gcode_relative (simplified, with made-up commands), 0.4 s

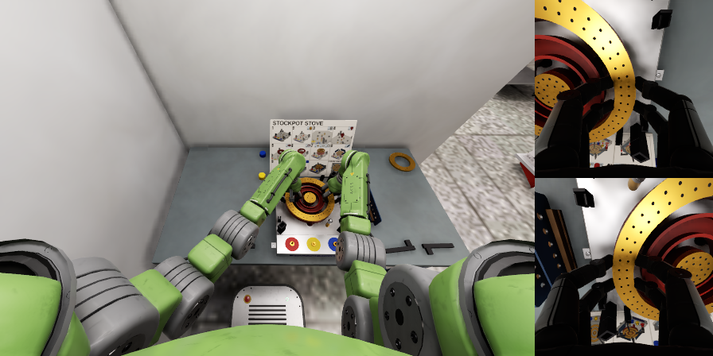R 515 -291 93, 0 5 -100, 1 100 5, 21, tips 19 -18 146, 18 19 146, -18 19 146, -18 -18 146. L 517 -98 93, 0 -5 -100, 1 100 -5, 21, tips 19 18 146, 18 -18 146, -18 -18 146, -18 18 146. Base. Head 0 55. Camera 107 -2 838, 57 0 -82, 0 -100 0

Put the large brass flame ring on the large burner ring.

T1 G91 G1 X-0.8 Y-0.2 Z0.3 A0.0 B0.0 C0.0 S26.6
T1 M100 (thumb) 0.0 -22.5 9.5
T1 M100 (index) 0.0 33.6 15.5
T1 M100 (middle) 0.0 33.5 15.5
T1 M100 (ring) 0.0 -29.2 14.4
T2 G91 G1 X0.0 Y0.0 Z0.0 A0.0 B0.0 C0.0 S25.7
T2 M100 (thumb) 0.1 24.3 9.5
T2 M100 (index) 0.0 -32.8 15.6
T2 M100 (middle) 0.0 -32.8 15.6
T2 M100 (ring) 0.0 31.2 13.5
